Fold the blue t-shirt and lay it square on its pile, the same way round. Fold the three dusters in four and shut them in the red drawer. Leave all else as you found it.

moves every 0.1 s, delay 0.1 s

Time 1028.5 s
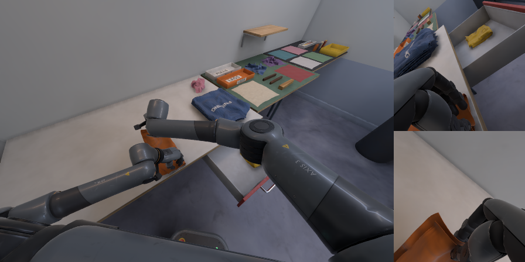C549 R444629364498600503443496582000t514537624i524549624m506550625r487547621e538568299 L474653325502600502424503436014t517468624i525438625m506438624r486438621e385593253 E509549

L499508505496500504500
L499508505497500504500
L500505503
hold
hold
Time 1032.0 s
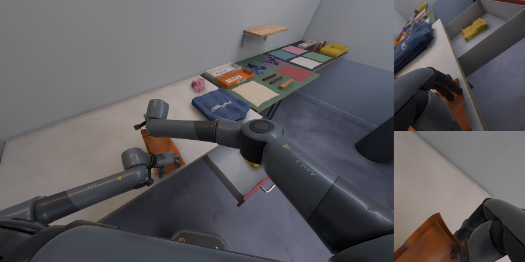C549 R444629364498600503443496582000t514537624i524549624m506550625r487547621e538568300 L466657321499600500424499436083t517503624i528404625m506403625r483403622e381587249 E509549

hold
Lm500495500
Li500499500m500499500
hold
Lm500501500
hold
L499498500500500499500t500496501i500505501m500503501r500501499
L497491499499498497500t500490501i499510501m500509501r501507499
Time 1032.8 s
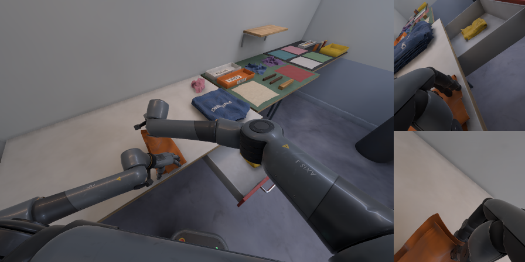C549 R444629364498600503443496582000t514537624i524549624m506550625r487547621e538568300 L466657321499600500423499436096t516510623i529396624m506394624r482396622e381587249 E509549

L495484499498495496500t500486500i499512500m500512500r501511500
L494481499497494495500t500489500i499510500m500511500r501512500
R501498500 L493480499497494494500t500491500i499510500m500511500r501512500
R505492501500502500500 L491480501497494493500t500489500i499511500m500512500r501512500
R509485502501505501500 L489481503497493493500t500487500i499510500m500512500r501512500
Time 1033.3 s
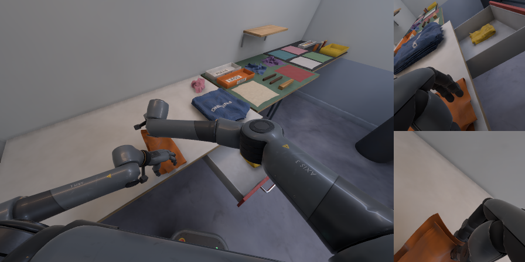C549 R444629364498600503443496582000t514537624i524549624m506550625r487547621e539568300 L463649320508600497429503430067t517494624i527413625m506409625r484411621e378580246 E509549

R515475504502506501500 L488481506496493494500t500490500i499510500m500512500r501512500
R520467505501506501500 L487480508496493494500t500491500i499511500m500512500r501512500
R523463506501506501500 L486478511496493493500t500493500i499506500m500506500r500505500
R522463507501506501500e521483505 L485477512496493493500t500497500i500504500m500506500r500504500
R521464508501506501500e519481504 L483475515496492491500t500501500i500502500m500501500
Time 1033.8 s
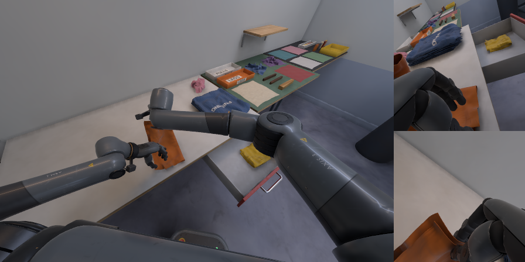C549 R452615366497600506452493587000t514537624i524549624m506550625r487547621e548563302 L456638324521597492440506420034t517478624i526429625m506428625r485428621e374566245 E509549

R521466508501506502500 L481473519496491490500t500495499i500505499m500503499r500502500
R521466508502506502500 L480470524496490489500t500498500i500501500m500501500
R521466508501505502500 L479466526496490489500m500501500
R521466508501505502500 L478464528496490489500
R520467508501506502500 L479464528496490489500i500499500
